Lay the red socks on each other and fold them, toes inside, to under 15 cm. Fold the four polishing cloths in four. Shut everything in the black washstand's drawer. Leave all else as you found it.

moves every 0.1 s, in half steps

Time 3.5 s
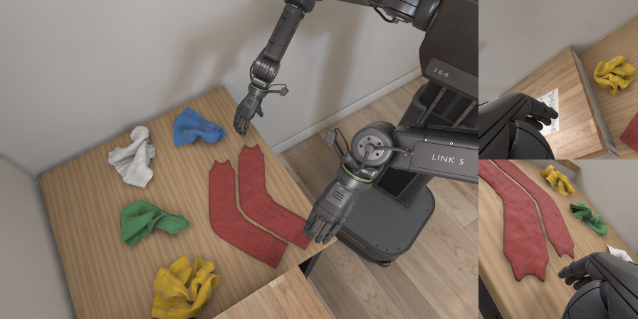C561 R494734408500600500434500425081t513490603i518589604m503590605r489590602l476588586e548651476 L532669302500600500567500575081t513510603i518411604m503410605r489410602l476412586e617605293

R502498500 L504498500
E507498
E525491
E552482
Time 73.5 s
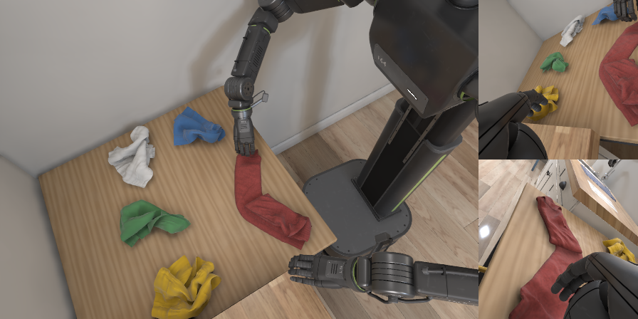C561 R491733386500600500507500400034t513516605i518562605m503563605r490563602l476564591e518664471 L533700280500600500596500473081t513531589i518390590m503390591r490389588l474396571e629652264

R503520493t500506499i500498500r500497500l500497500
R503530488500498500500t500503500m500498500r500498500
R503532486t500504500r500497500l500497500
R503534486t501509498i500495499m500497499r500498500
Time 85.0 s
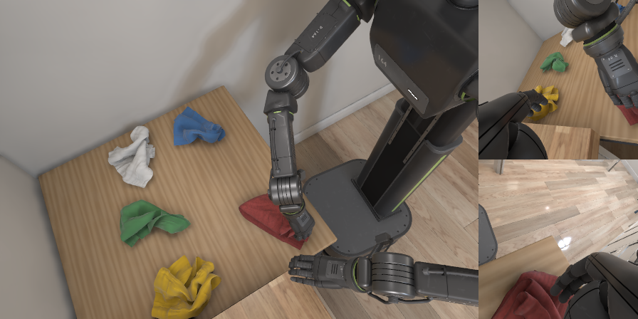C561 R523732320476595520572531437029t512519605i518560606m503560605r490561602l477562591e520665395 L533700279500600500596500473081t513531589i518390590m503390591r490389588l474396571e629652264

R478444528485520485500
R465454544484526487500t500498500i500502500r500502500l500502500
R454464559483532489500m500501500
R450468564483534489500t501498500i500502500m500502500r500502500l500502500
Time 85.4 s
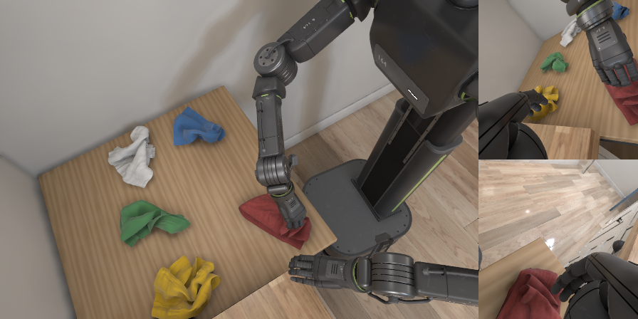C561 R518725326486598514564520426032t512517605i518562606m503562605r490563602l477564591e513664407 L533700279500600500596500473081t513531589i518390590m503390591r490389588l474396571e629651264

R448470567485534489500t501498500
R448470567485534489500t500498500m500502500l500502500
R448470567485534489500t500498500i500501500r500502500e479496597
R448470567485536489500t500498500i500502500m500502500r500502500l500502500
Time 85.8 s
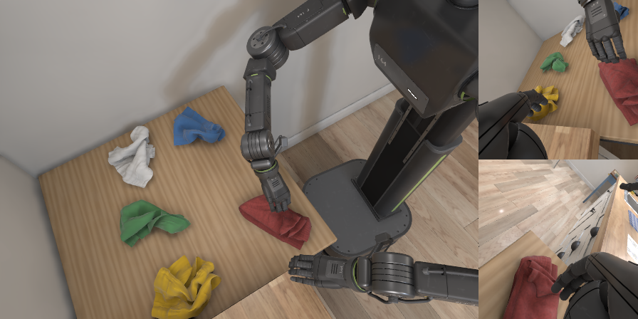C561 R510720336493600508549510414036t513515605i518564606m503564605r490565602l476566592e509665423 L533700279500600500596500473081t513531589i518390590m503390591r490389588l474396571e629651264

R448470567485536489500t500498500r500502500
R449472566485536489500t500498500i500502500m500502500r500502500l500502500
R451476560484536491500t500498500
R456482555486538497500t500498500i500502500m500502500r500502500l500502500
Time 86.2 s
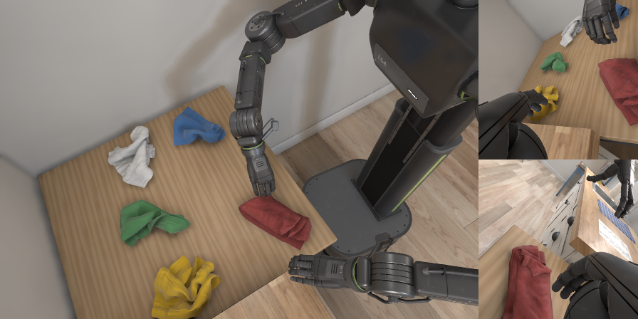C561 R502716346500600500531500405041t512513605i518566606m503566605r489567602l476568592e508664438 L533700280500600500596500473081t513531589i518390590m503390591r490389588l474396571e629651264

R458486550487540499500
R459486548489542500500t500498500i500502500m500502500r500502500l501502500
R461488547489542500500
R459488546489542500500t500498500i500502500r500502500l500502500
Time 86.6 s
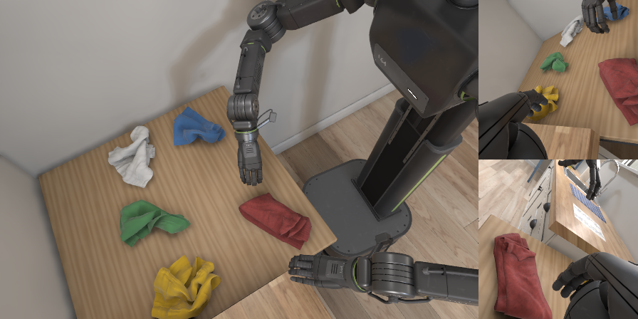C561 R496714352499600494512495401044t512511605i518568606m503568605r489568602l477570592e510664449 L533700279500600500596500473081t513531589i518390590m503390591r490389588l474396571e629651264

R461490547489542500500m500501500r500501500l500501500
R459490548489542500500t500498500i500502500m500502500r500502500l500501500
R461488547489542500500r500501500l500501500
R461488547489542500500t500498500r500502500l500502500
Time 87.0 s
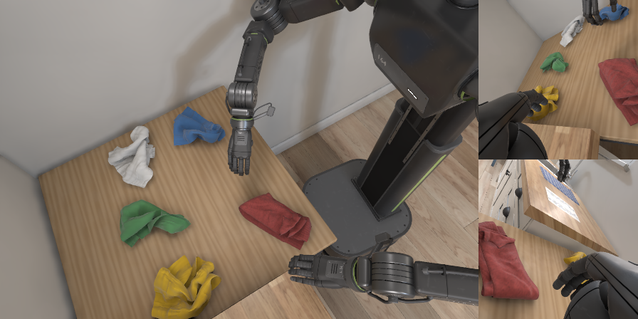C561 R489712359497599488486488402048t512509605i518570606m503570605r489570602l477572592e512664458 L533700280500600500596500473081t513531589i518390590m503390591r490389588l474396571e629651264

R461488547488542502500i500501500r500501500
R463490543488540502500
R472492532491530501500e512498529
R483494519
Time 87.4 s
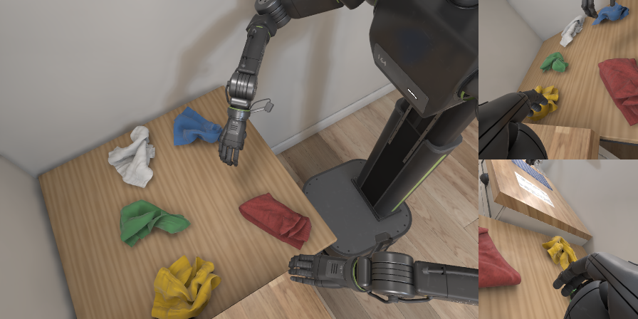C561 R483711365494598484467483407049t512508605i518570606m503570605r489571602l477573592e516665465 L533700280500600500596500473081t513531589i518390590m503390591r490389588l474396571e629651264

hold
hold
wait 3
Lt500499502i500503503m500501501
Lt501493507i500509508m500506505r500503503l500500499
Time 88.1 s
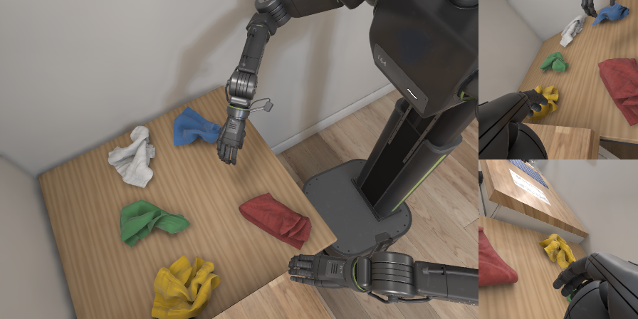C561 R482711366494598483465482408049t512508605i518570606m503570605r489571602l477573592e516664466 L533700280500600500596500473081t513531589i518390590m503390591r490389588l474396571e629652264

Lt500486511i500516512m500513510r500508507l500504505
Lt501483512i500515511m500515512r500516512l501507508
Lt501486508l502513512
Li500508504m500510506
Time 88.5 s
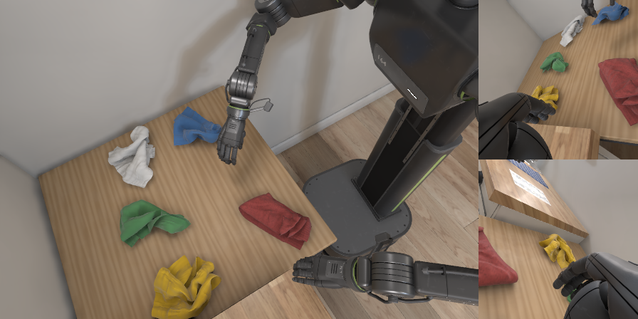C561 R482711366494598483465482408049t512508605i518570606m503570605r489571602l477573592e516664466 L533700280500600500596500473081t513514602i518406602m503404603r490402598l475403579e629652264

Lt499496502r500507504l501508506
Ll500504502
L502500505t499497501i500503501m500504500r500507502l500503502
L504504517500504500500t500497501i500503501m500504500
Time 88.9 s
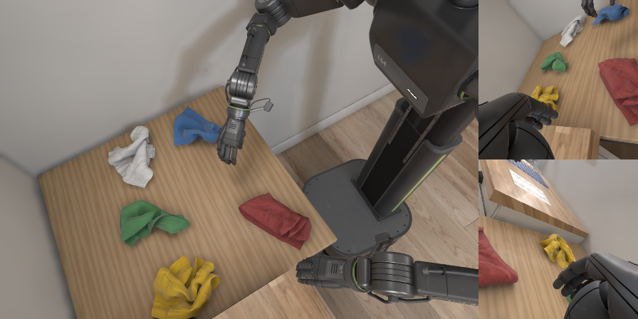C561 R482711366494598483465482408049t512508605i518570606m503570605r489571602l477573592e516664466 L533700280500600500596500473081t513510603i518411604m503410605r490410602l477414587e629652264

L509508532500508500500t500494501m500503500r500503500l500503501
L510512543500510500500t500496501i500504501m500501500r500504500l500502501
L511512548500512500500t500493502m500501500r500506500l500504502
L510514550500512500500t500498500i500502500m500502500r500502500l499497499
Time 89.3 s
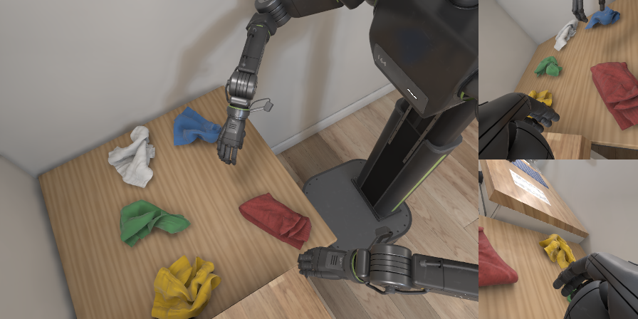C561 R482711366494598483465482408049t512508605i518570606m503570605r489571602l477573592e516664466 L534702285500600500595500468077t513505605i518416606m503413605r490416602l477416588e629653265

L510514550500514500500t500496500i500504500m500507500r500505500l500501501
L512514550500512500500m500505500r500505500l500502501
L512514550500512500500t500496499i500506500m500506500l500505503
L512514550500512500500m500505500r500505500l500508503
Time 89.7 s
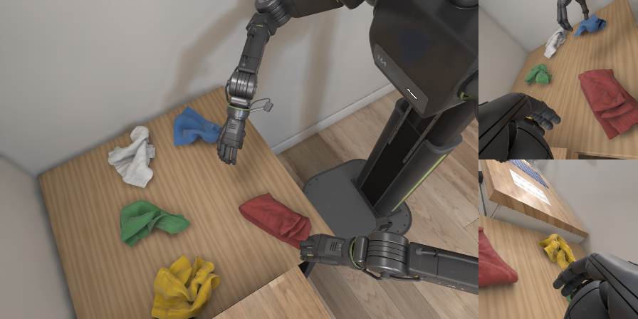C561 R482711366494598483465482408049t512508605i518570606m503570605r489571602l477573592e516664465 L536704293500600500592500462068t513500605i518421606m503419605r490421602l477418589e629655266

L510516550500514500500t500497500i500505500m500507500r500505500l500505502
L508526544500512500500t500495500r500505500l500505501
L501536539502512501500t500494500i500504500m500505500r500505500l500504500
L498544536502510501500i500503500m500505500r500505500l500503500
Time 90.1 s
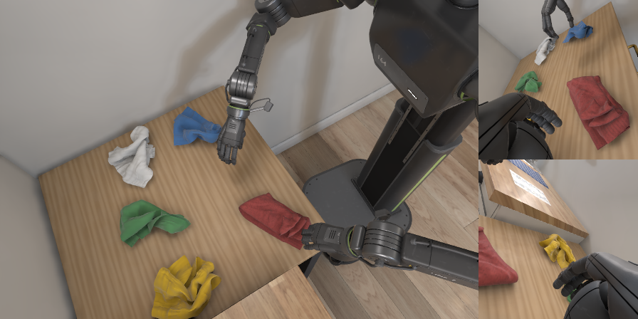C561 R482711366494598483465482408049t512508605i518570606m503570605r489571602l477573592e516664465 L537707299500600499590500456058t513496605i518425606m503426605r490426602l477427592e628659267

L497550533500510500500t500496500i500506500m500505500r500505500l500501499
L498550532500510500500t500495500i500504500m500505500r500505500l499498499
L498552532500510500500i500504500m500505500r500505500l499500498
L498550532500510500500t500495500i500504500m500505500r500505500l499502498
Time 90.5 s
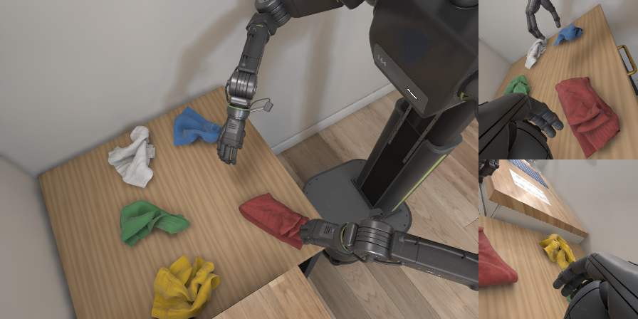C561 R482711366494598483465482408049t512508605i518570606m503570605r489571602l477573592e516664465 L536716305500600500587500451045t513490604i517431606m504432605r490433602l478431593e626664270

L498552532500508500500t500496500i500504500m500505500r500505500l499493498
L497550533500508500500t500496500i500505500m500505500
L497552533500510500500t500496500i500505500m500505500r500505500
L497550533500510500500t500496500i500506500m500505500
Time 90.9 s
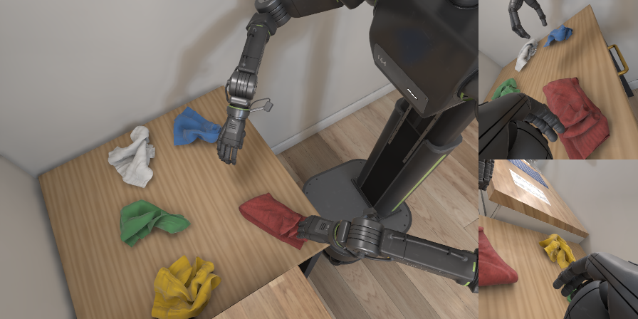C561 R482711366494598483465482408049t512508605i518570606m503570605r489571602l477573592e516664465 L535725309500600500584500447035t513485604i517436606m504438605r490438602l476425591e624670273

L496548531500510500500t500496500i500505500m500503500
L497534523t500499500i500502500m500501500l500501500
Lt500493499i500504499m500502499
Lt499499500i500501500m500501500l500503500
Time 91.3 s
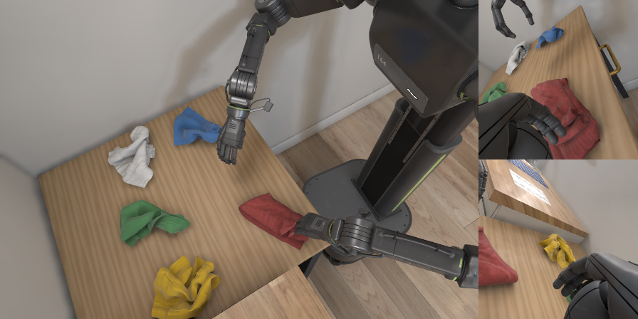C561 R482711366494598483465482408049t512508605i518570606m503570605r489571602l477573592e516664465 L535731313500600500582500443028t513481604i517441606m504441605r490441602l477425591e622674275

Lt500497500i500503500m500501500l500508500
Lt500501500i500499500m500499500l500512500
Lm500499500
Ll500506500
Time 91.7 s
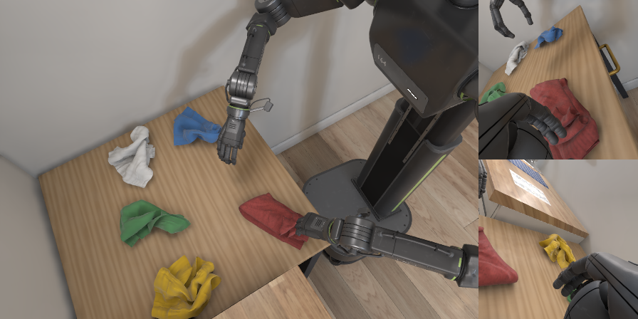C561 R482711366494598483465482408049t512508605i518570606m503570605r489571602l477573592e516664466 L535731313500600500582500443025t513480604i517442605m504442605r490441602l477436592e622674275

hold
hold
L503498499
hold
hold
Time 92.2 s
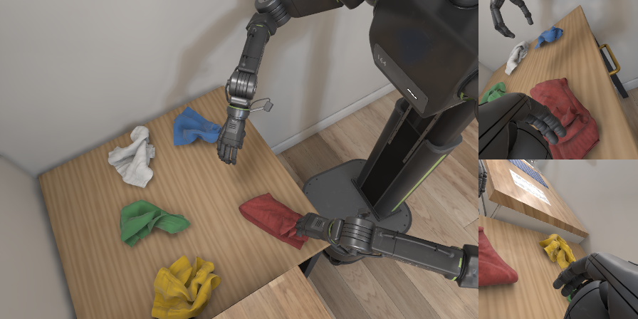C561 R482711366494598483465482408049t512508605i518570606m503570605r489571602l477573592e516664466 L535731313500600500582500443026t513480604i517441605m504441605r490441602l477439592e622674275

hold
L497510501504500506500t500499500i500501500m500501500r500501500l500501500
L495520502506498511500t500497500i500502500l500502500
L492528503511498515500t500499500m500502500r500501500
L492532503510498517500t500497500m500501500r500502500l500502500
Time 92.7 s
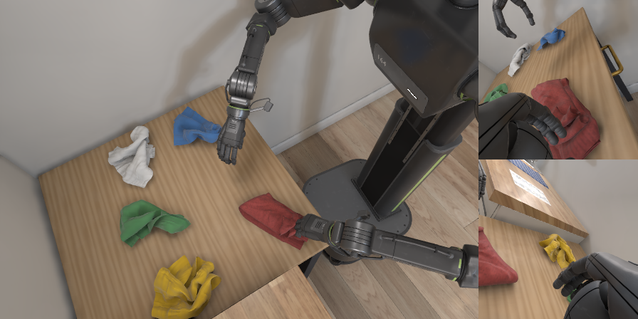C561 R482711366494598483465482408049t512508605i518570606m503570605r489571602l477573592e516664466 L534734313496600503582505443023t513478604i517443605m504442605r490442602l477440592e623675276

L492534503512498518500t500491498i500505499m500503499
L492532503510498517500t500499500i500501500m499500500
L492530503507498514500t500493498i500504499m500502499
L495526502t500504502i500498501m500500501
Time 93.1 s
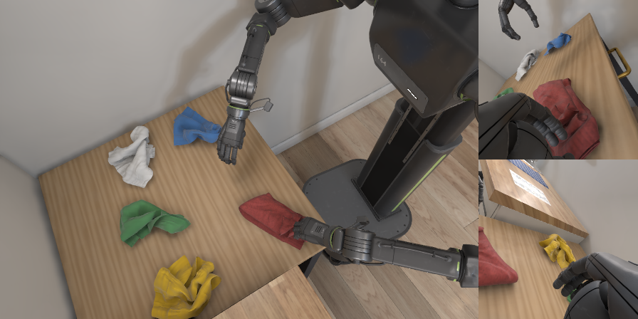C561 R482711366494598483465482408049t512508605i518570606m503570605r489571602l477573592e516664466 L532739314487599509582516445017t513474603i517446605m503444605r490444602l477441592e624677278

L497524503t500504501
L498522504
L498522504t500502500i500499500
L498520504t500499500i500502500m500501500r500502500l500503500
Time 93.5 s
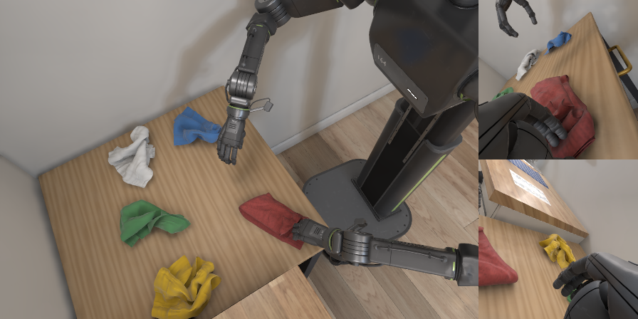C561 R482711366494598483465482408049t512508605i518570606m503570605r489571602l477573592e516664465 L531743314485598510582518445021t513477604i517444606m503444606r490444602l477441592e623679279

L499514502i500501500r500501500l500502500
Lt500496499i500503499m500502499r500505500l500505500
Lt501489497i500506498m500503499r500506500l500506500
L503504499t501482494i500510497m500505498
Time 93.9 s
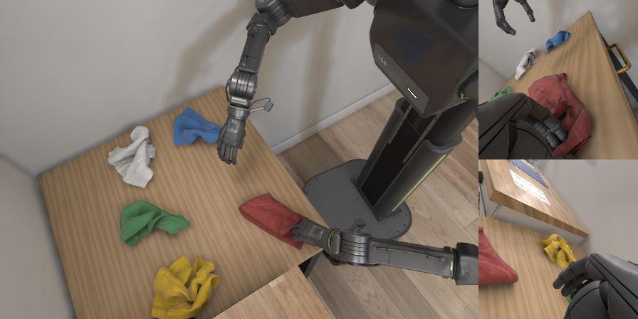C561 R483711366494598483465482408049t512508605i518570606m503570605r489571602l477573592e516664465 L531744314485598509582518445014t513474604i517447605m503446605r490448602l476446592e623680280

L503502499t502482494i500509497m500505498
Li500507498m500504499r500502500
L504500500i500507498m500504499l500502500
L504500500r500502500
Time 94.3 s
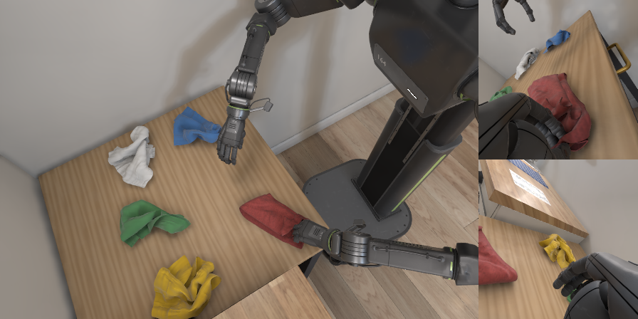C561 R482711366494598483465482408049t512508605i518570606m503570605r489571602l477573592e516664465 L531745314485598510582518445001t514464601i518450604m503449604r490451602l476449592e623680280

Lt501491496i499509497m500504499r500502500l500502500
L504500500t501490496m500504499r500502500l501502500
Lm500504499
L504500500m500504499r500502500
L504500500t501489496i500510497m500505499l500501500
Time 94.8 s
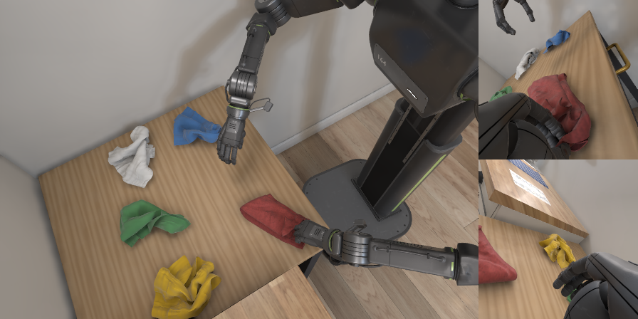C561 R482711366494598483465482408049t512508605i518570606m503570605r489571602l477573592e516664465 L532745314485598510582518445000t514463601i517451604m503450604r490453602l477452592e623679280

L505500498
Lr500502500l500501500
Lt501488495i499511496m501505498l500502500
L504502500r500502500
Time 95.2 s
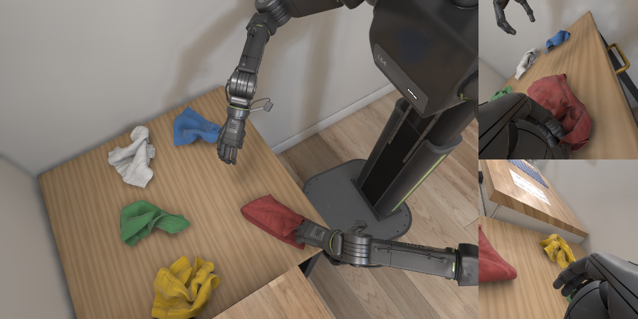C561 R482711366494598483465482408049t512508605i518570606m503570605r489571602l477573592e516664465 L532744314485598510582518445000t514464602i518451605m503451605r490455603l477453592e624679279

hold
Lt501487494m500505498
hold
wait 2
L499492502499500497500
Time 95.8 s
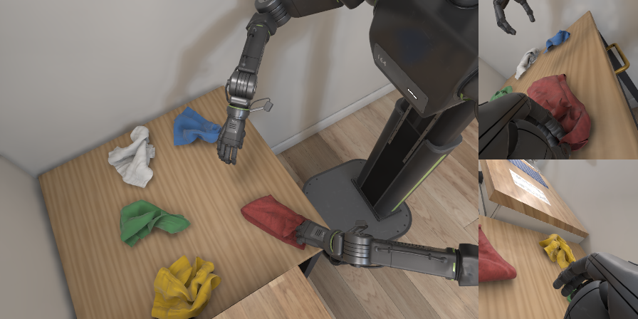C561 R482711366494598483465482408049t512508605i518570606m503570605r489571602l477573592e516664465 L532745314485598510582518445000t514463602i517451605m503452604r490456603l477455592e624679279

L498484504497500497500i500512496
L496476505498500495500
L494474504496500494500r500501499l500501500
L493474506
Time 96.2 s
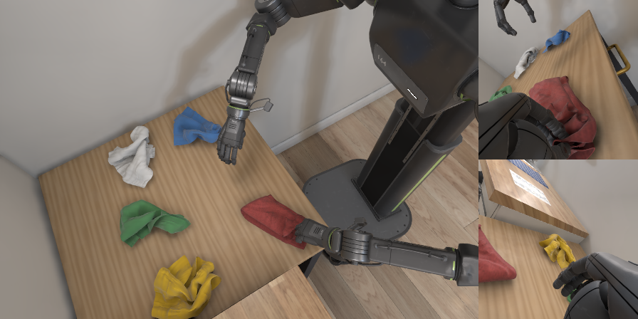C561 R482711366494598483465482408049t512508605i518570606m503570605r489571602l477573592e516664465 L532742314488599508582515445000t514462602i519452605m503455603r490456602l477455592e623678279

L492476508495500496500i498511496
L492478510495500496500m500503500
L492478510496500494500
L491478507t501487494m500503499r500501500l500501500
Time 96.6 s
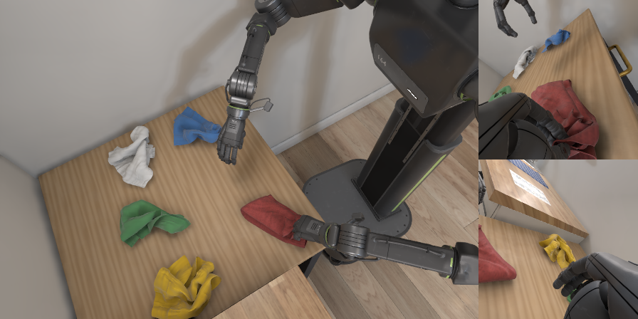C561 R482711366494598483465482408049t512508605i518570606m503570605r489571602l477573592e516664465 L530738315491599506583511445000t513463602i518452605m503456604r490457602l477456592e622678279

L491480507498500495500i499512496
hold
hold
Lt502487494i500512495r500501500
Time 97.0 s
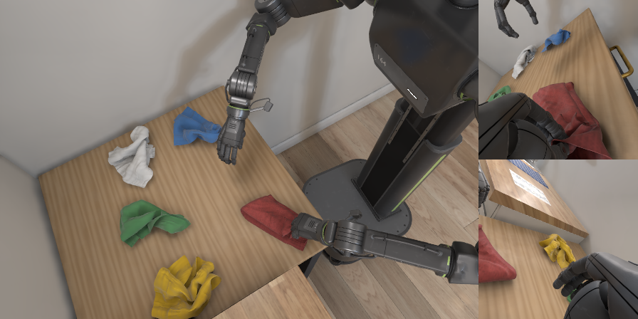C561 R482711366494598483465482408049t512508605i518570606m503570605r489571602l477573592e516664466 L529736316493600505583509445000t513462601i517453606m503456604r490458602l477456592e620679279

Lm501503499l500501500
hold
Lt502488495
hold
hold
L502498501m500505498
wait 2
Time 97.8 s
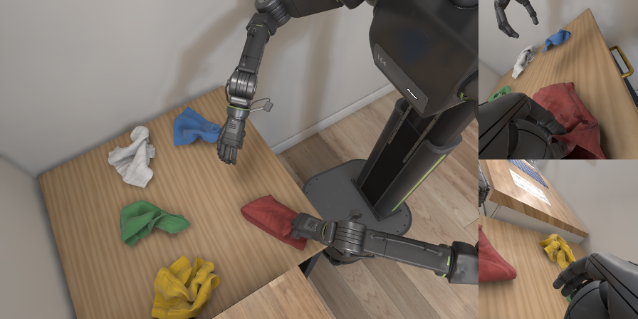C561 R482711366494598483465482408049t512508605i518570606m503570605r489571602l477573592e516664466 L529736316493600505583509445000t511459601i519454605m503453606r490459602l477457592e620679279

hold
hold
hold
hold
hold
hold
hold
hold
Lr500501500
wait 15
L493490506497500497500
L487480510496502494500
L481472514494502493500
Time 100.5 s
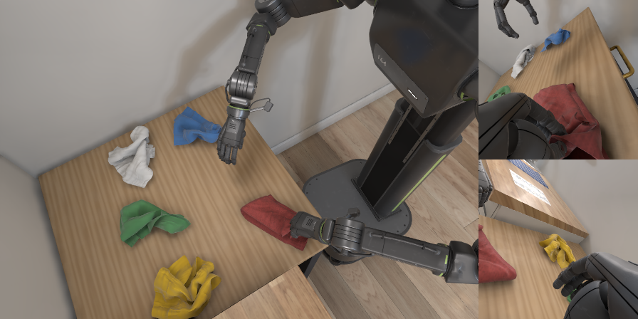C561 R482711366494598483465482408049t512508605i518570606m503570605r489571602l477573592e516664466 L528734316494600504583507444000t511458601i519454605m503453606r490460602l477457592e619679279

L479470515494502493500
L479468513494502493500
L479468513493502491500
L478468517493502491500
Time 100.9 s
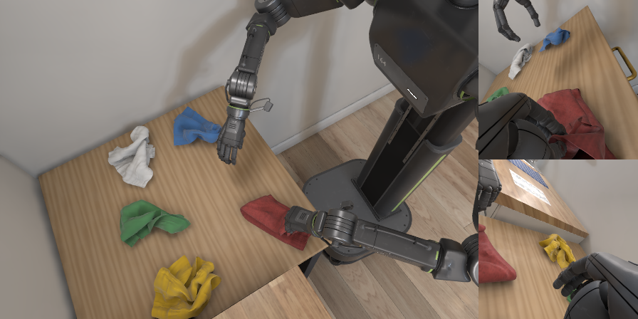C561 R482711366494598483465482408049t512508605i518570606m503570605r489571602l477573592e516664465 L524730318499600501582501443000t511458601i519454605m503453606r490460602l477457592e614679279

L475470520493502491500
L471474523495502491500
L470474525495502491500
L470474525495502491500
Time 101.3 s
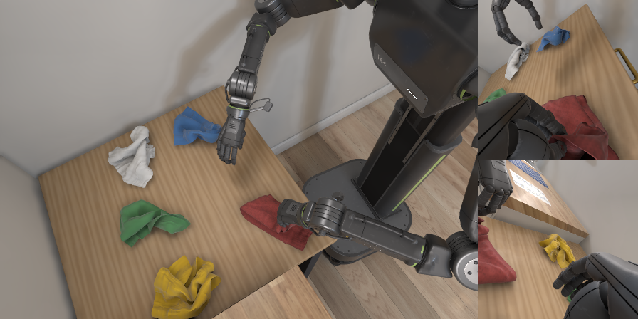C561 R482711366494598483465482408049t512508605i518570606m503570605r489571602l477573592e516664466 L520726322504600497582495442000t511458601i519454605m503453606r490460602l477457592e606680281

L471474523492502492500
L471480523492502492500
L471486523494502493500
L471492523495502491500
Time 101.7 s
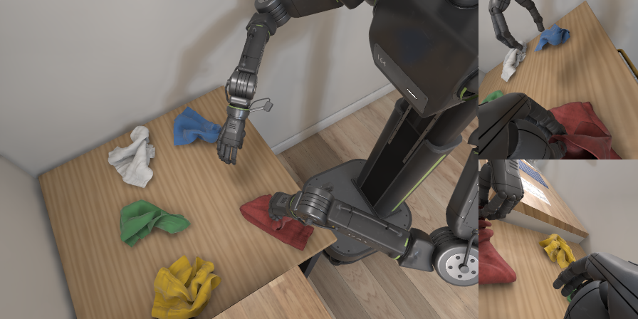C561 R482711366494598483465482408049t512508605i518570606m503570605r489571602l477573592e516664466 L515723325508599494581490442000t511458601i519454605m503453606r490460602l477457592e598681283

L472494525495502491500
L473494523493502491500
L474494522494502493500e448490515
L481496516495502496500
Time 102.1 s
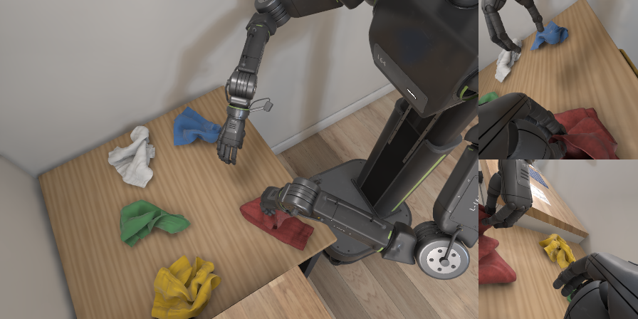C561 R482711366494598483465482408049t512508605i518570606m503570605r489571602l477573592e516664466 L510722329513599491579484441000t511458601i519454605m503453606r490460602l477457592e590681287

L490496509
hold
hold
hold
hold
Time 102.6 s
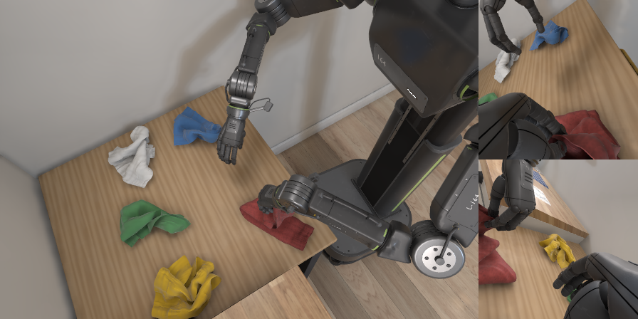C561 R482711366494598483465482408049t512508605i518570606m503570605r489571602l477573592e516664466 L510722329513599490579483441000t511458601i519454605m503453606r490460602l477457592e588680287

L492504508497500497500e480492502
L483510515496500494500e463484506
L475514520494500493500e449476507
L473516523495500491500e446474510
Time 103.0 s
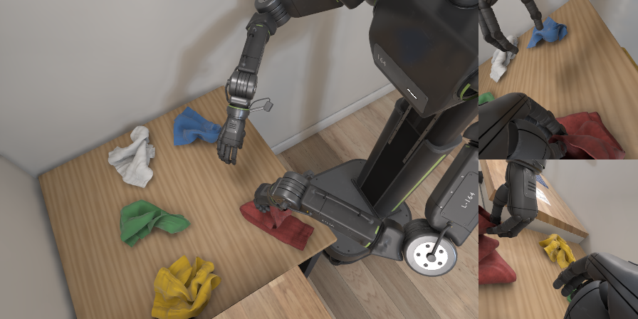C561 R482711366494598483465482408049t512508605i518570606m503570605r489571602l477573592e516664466 L507723331516598488578480441000t511458601i519454605m503453606r490460602l477457592e584678287

L471516523494500493500
L473516523494500493500
L474518522494500493500
L479522519494500493500
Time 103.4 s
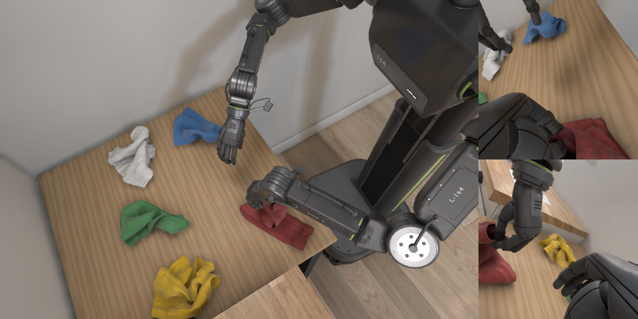C561 R482711366494598483465482408049t512508605i518570606m503570605r489571602l477573592e516664466 L502727335521597484577474442000t511458601i519454605m503453606r490460602l477457592e576676291

L480524518
L481524516495500496500
L480524518495500496500
L482522517
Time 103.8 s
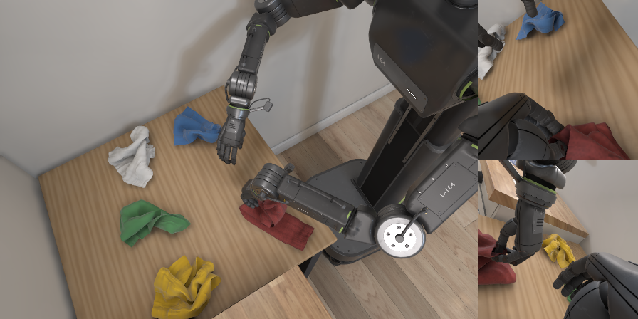C561 R482711366494598483465482408049t512508605i518570606m503570605r489571602l477573592e516664466 L499730337523596482577471443000t511458601i519454605m503453606r490460602l477457592e572676296

L486516512497500497500
hold
hold
hold
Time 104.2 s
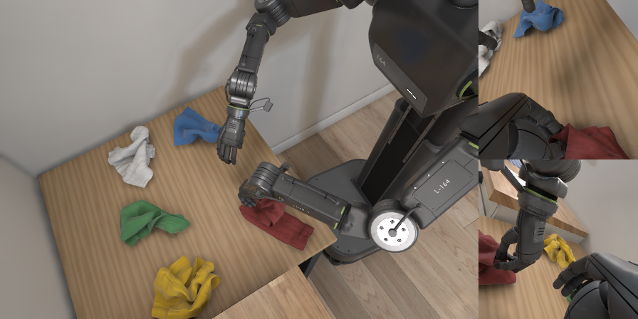C561 R482711366494598483465482408049t512508605i518570606m503570605r489571602l477573592e516664466 L497732338525595481576469443000t511458601i519454605m503453606r490460602l477457592e569676299

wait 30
L499506502
L495514507498500499500
L492520510499500497500
L491522511497500497500
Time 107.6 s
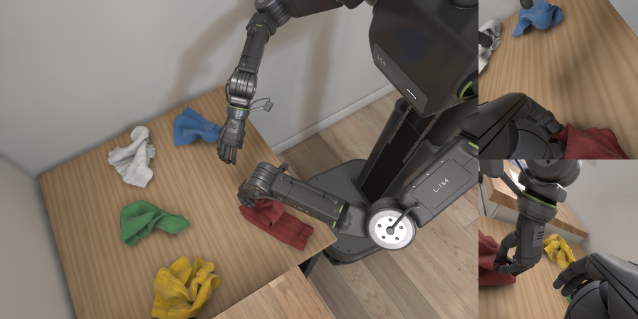C561 R482711366494598483465482408049t512508605i518570606m503570605r489571602l477573592e516664466 L496734339525595481576468443000t511458601i519454605m503453606r490460602l477457592e568677300

L491522511
L492520510497500497500
L494514508t503495498i498508497m501504498r500498501l500499500
L498508506t502505502i499501499m500500499r499494501l500495500
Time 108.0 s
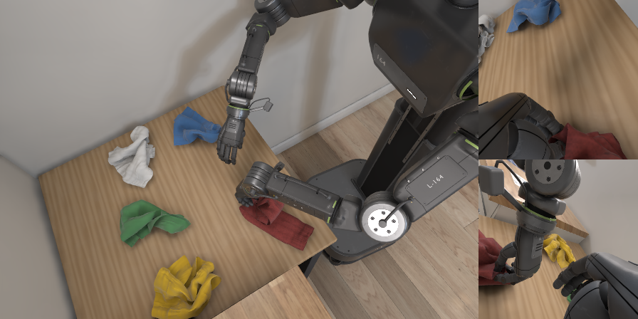C561 R482711366494598483465482408049t512508605i518570606m503570605r489571602l477573592e516664466 L495738341527594480575466444000t511458601i518454605m503453606r490459602l477457592e566677304

L498504504t502512503i499497500m500497499r500491500l500492500
Lt502514504i499497500
Lt503514504i499497500r500495500l500495500
Lt501508501i500496500m500497500r500496500l500495500
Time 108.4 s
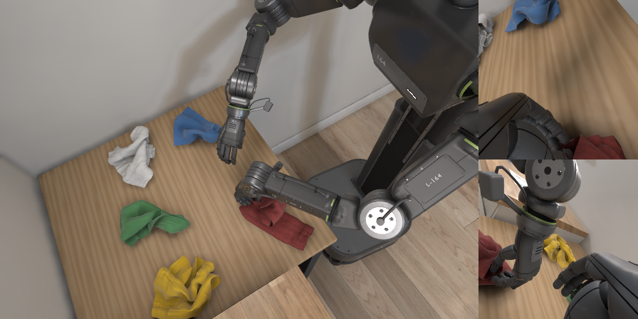C561 R482711366494598483465482408049t512508605i518570606m503570605r489571602l477573592e516664466 L494738341528594479575466444007t513471604i517451605m503451605r490451602l477450592e565677305

Lt500503500
L502500501t499501500m500497501r500497500l500497500
Lt499501500i500498500m500497500r500497500l500497500
L500498500i500498500r500497500
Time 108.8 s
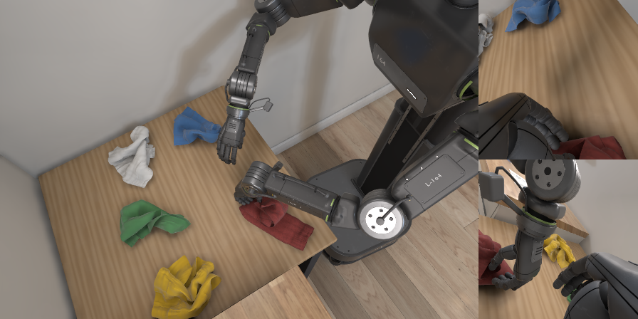C561 R482711366494598483465482408049t512508605i518570606m503570605r489571602l477573592e516664466 L494738341527594479575466444014t513474605i518448605m503447605r490447602l477445592e565677305

L499488502501500503500t500501500m500498500
L497478503502500505500t500501500i500498500l500499500
L497470503504500506500t500501500
L496466505506500507500t500502500m500499500r500499500l500499500
